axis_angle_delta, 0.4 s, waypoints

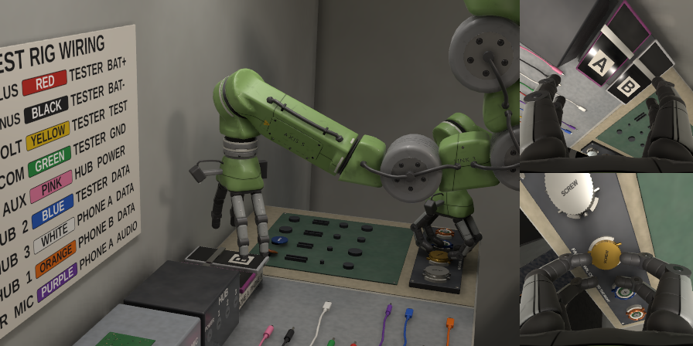R 228 -56 825, 1 0 -100, 100 -3 1, 35, tips 19 -26 131, 18 25 131, -18 19 129, -18 -20 129. L 434 357 932, 1 0 -100, 88 -48 1, 126, tips 18 74 147, 18 -74 147, -18 -74 147, -18 74 147. Base. Camera -363 1279 1412, 61 -74 -29, -77 -64 2

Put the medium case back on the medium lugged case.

right position: -0.3 0.0 0.0; rotation: -0.02 0.06 -1.00 6.5; gripper: 3.7; thumb: 0.0 -0.1 0.0; index: 0.0 0.2 0.0; middle: 0.0 0.2 0.0; ring: 0.0 -0.1 0.0
left position: 0.1 0.0 0.0; rotation: 0.23 0.61 -0.76 0.8
base: 0.0 0.0 0.0
